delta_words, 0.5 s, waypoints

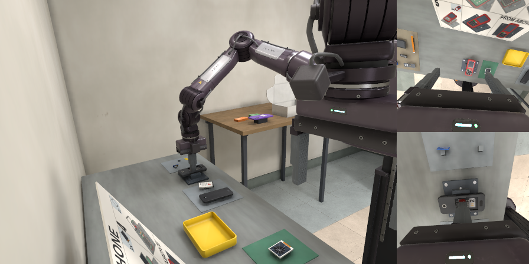R -51 423 911, 0 100 0, 90 0 44, 0. L 165 172 272, 0 100 0, -52 0 85, 110. Base. Camera 466, -2 29 96, 100 7 0

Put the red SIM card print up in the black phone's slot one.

R left 3 down 2 near 1 tipaway 0 L right 0 tipaway 0 B500500500
